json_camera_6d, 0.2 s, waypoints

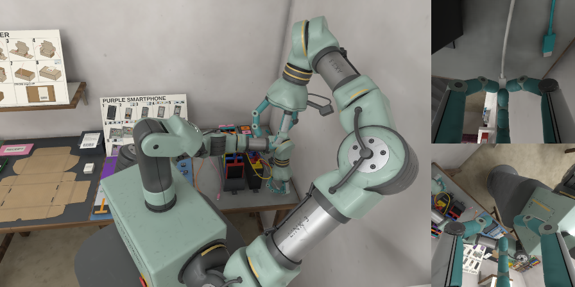R 137 -17 690, -24 81 53, -83 11 -54, 44, tips 0 -30 147, 26 15 147, -26 15 147. L 286 216 1233, 7 88 47, 65 -39 65, 6, tips 0 14 133, 11 -9 132, -4 -2 128. Base. Camera 1002, 2 -75 -66
{"right": {"position": [0.137, -0.017, 0.690], "rotation": [0.503, 0.571, -0.649, -0.831, 0.113, -0.545], "gripper": 0.044, "thumb": [0.000, -0.030, 0.147], "index": [0.026, 0.015, 0.147], "middle": [-0.026, 0.015, 0.147]}, "left": {"position": [0.286, 0.216, 1.233], "rotation": [-0.757, -0.260, 0.600, 0.650, -0.394, 0.650], "gripper": 0.006, "thumb": [0.000, 0.014, 0.133], "index": [0.011, -0.009, 0.132], "middle": [-0.004, -0.002, 0.128]}, "base": [0.000, 0.000, 0.000]}

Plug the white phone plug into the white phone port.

{"right": {"position": [0.136, -0.017, 0.690], "rotation": [0.502, 0.570, -0.651, -0.833, 0.115, -0.542], "gripper": 0.043, "thumb": [0.000, -0.030, 0.147], "index": [0.026, 0.015, 0.147], "middle": [-0.026, 0.015, 0.147]}, "left": {"position": [0.298, 0.120, 1.168], "rotation": [-0.664, -0.369, 0.650, 0.747, -0.356, 0.561], "gripper": 0.000, "thumb": [0.000, 0.010, 0.130], "index": [0.009, -0.003, 0.129], "middle": [-0.006, -0.004, 0.129]}, "base": [0.000, 0.000, 0.000]}
